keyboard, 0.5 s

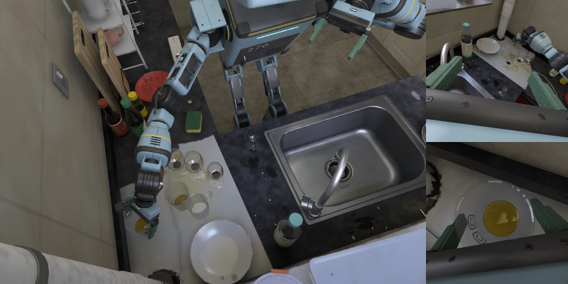R -337 953 229, -34 84 -43, -78 1 63, 105. L 291 576 630, -58 37 -72, -78 -1 63, 110. Camera 1814, -7 86 50, 100 8 0

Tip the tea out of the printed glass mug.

R> x42
